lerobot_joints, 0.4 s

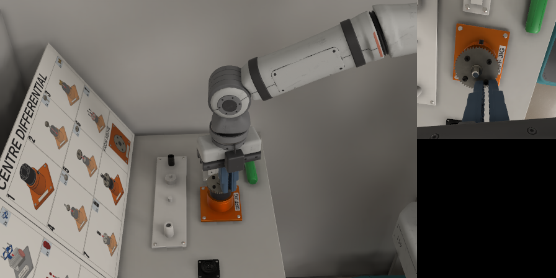R joints 2 18 98 0 64 73, 566 -14 79, 0 0 -100, -96 -27 0, 6. Torso joints 250. Base. Camera 595 675 794, 1 -76 -65, -100 0 -2
{"j1.pos": 1.6, "j2.pos": 17.6, "j3.pos": 98.2, "j4.pos": -0.1, "j5.pos": 64.1, "j6.pos": 72.9, "grip.pos": 5, "t1.pos": 249.5, "forward.pos": 0.0, "left.pos": 0.0, "turn_left.pos": 0.0}

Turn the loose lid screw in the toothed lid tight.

{"j1.pos": 1.7, "j2.pos": 17.8, "j3.pos": 98.0, "j4.pos": 0.0, "j5.pos": 64.3, "j6.pos": 86.8, "grip.pos": 19, "t1.pos": 249.5, "forward.pos": 0.0, "left.pos": 0.0, "turn_left.pos": 0.0}
